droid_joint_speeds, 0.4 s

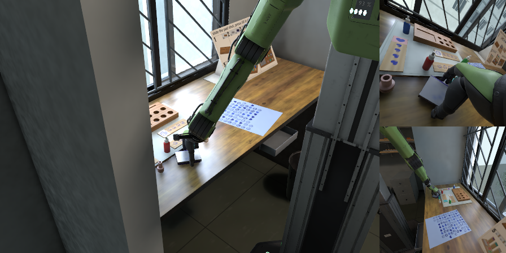R joints -29 29 74 -69 139, 86 -481 767, 3 -3 -100, -64 -77 0, 76, tips 15 1 125, 24 92 125, 7 92 125, -10 40 66. Torso joints 904. Base. Camera 826 136 1552, -64 -53 -57, -63 78 -2

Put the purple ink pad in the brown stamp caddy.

[0.00, 0.00, 0.00, 0.00, 0.00, 0.35, 0.000, 0.011, 0.000, 0.000, -0.007, -0.001, 0.000, -0.014, 0.000, 0.000, 0.000, 0.000, 0.000, 0.000, 0.000, 0.000]
